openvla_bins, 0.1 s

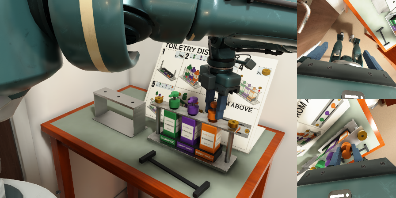R 181 34 743, -2 91 42, 46 38 -80, 32. L -307 -151 604, -1 91 42, 99 6 -10, 110. Base. Camera 1257, 1 -91 -42

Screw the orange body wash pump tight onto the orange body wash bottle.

128 128 128 128 164 144 61 128 128 128 128 128 128 255 128 128 128
